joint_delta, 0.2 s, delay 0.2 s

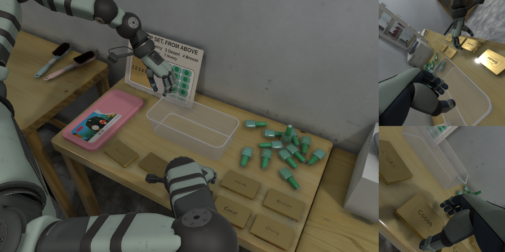R joints 115 42 49 125 34 27 -47, 464 -125 34, 3 0 -100, 88 47 3, 72, tips 13 -3 104, 18 82 105, 3 82 105, -10 82 102. L joints 137 40 39 104 23 -27 -78, 509 150 170, 1 0 -100, -46 89 0, 22, tips 13 -22 105, 18 -57 105, 3 -56 105, -10 -57 102. Torso joints 617. Base. Camera 180 -550 795, 37 60 -71, 85 -53 -1

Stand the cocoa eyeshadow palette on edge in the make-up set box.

R454500494484467529464501t500500500i500500500r500500500 L500500500500500501500501t500500500i500500500m500500500r500499500 B500500500
